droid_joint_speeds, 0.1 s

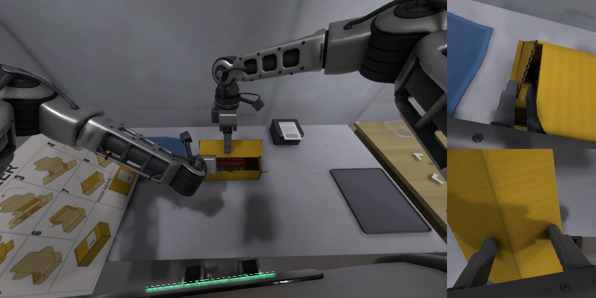R joints 102 15 -116 81 -61 76 -29, 439 -49 184, -24 2 -97, -97 8 24, 68. L joints 90 15 -128 119 22 -78 124, 435 42 118, 75 -6 -66, -8 -100 0, 14. Torso joints 444. Base. Head -5 50. Camera 116 -7 544, 63 -6 -77, -9 -100 0

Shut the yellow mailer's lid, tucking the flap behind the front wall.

[-0.02, -0.02, 0.00, -0.02, 0.00, 0.00, -0.02, 0.38, 0.01, 0.34, 0.07, 0.22, 0.33, 0.36, -0.18, 0.80, 0.001, 0.000, 0.000, 0.00, 0.00, 0.00]
